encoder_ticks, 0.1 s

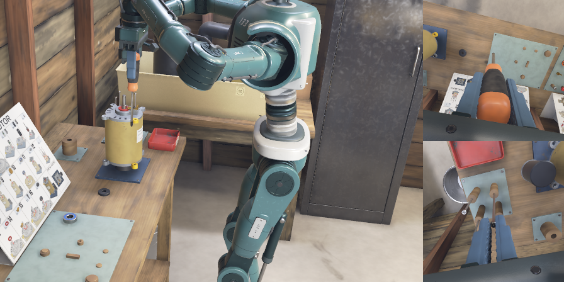R joints 90 40 -100 89 90 -81 49, 508 -207 248, 0 -1 -100, 0 100 -1, 8. L joints 109 66 -82 112 107 -110 50, 382 300 458, 1 0 -100, 1 100 0, 29. Torso joints 492. Base. Camera 67 1611 921, 7 -90 -43, -99 -11 7
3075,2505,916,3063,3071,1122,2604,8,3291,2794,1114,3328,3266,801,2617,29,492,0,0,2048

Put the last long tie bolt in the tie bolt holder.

3030,2499,905,3049,3039,1164,2604,0,3291,2794,1114,3328,3266,800,2617,1,492,0,0,2048
